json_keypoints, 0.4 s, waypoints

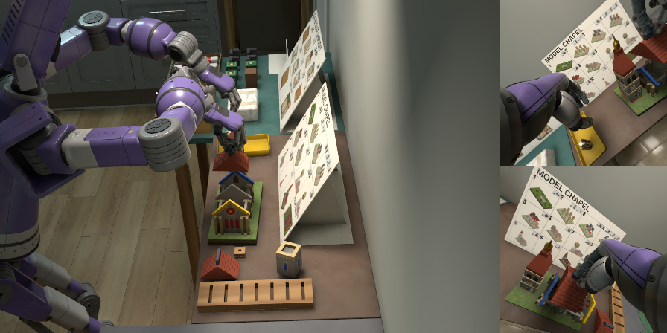R 512 -225 227, -1 -1 -100, 81 -59 0, 2, tips 15 35 124, 24 52 125, 6 53 124, -10 34 66. L 596 -13 211, 0 0 -100, -76 65 0, 28, tips 15 -25 124, 23 -68 126, 6 -69 125, -9 -40 66. Base. Camera -103 -1550 1166, 37 74 -57, 87 -49 -7
{"right": {"points": [513.2, -224.3, 347.0, 503.3, -218.6, 227.0, 521.3, -231.6, 227.0], "thumb": [14.8, 35.1, 123.8], "index": [24.2, 51.8, 125.4], "middle": [6.2, 52.9, 124.5], "ring": [-9.6, 33.9, 65.8]}, "left": {"points": [595.5, -13.1, 330.9, 577.2, 2.6, 210.9, 614.1, -28.7, 210.9], "thumb": [15.1, -25.0, 124.2], "index": [23.4, -68.2, 125.6], "middle": [6.1, -68.7, 125.5], "ring": [-9.5, -39.7, 65.9]}, "base": [0.0, 0.0, 0.000]}

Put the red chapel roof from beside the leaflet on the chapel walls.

{"right": {"points": [512.8, -224.5, 329.0, 504.2, -219.2, 209.0, 520.4, -230.9, 209.0], "thumb": [18.1, 60.7, 113.1], "index": [19.8, 38.7, 119.7], "middle": [5.1, 41.4, 118.6], "ring": [-9.6, 34.2, 65.3]}, "left": {"points": [595.3, -12.9, 330.3, 577.1, 2.7, 210.2, 613.8, -28.3, 210.3], "thumb": [15.2, -24.8, 124.4], "middle": [6.7, -68.0, 125.8], "ring": [-9.5, -39.4, 65.7]}, "base": [0.0, -0.4, 0.000]}
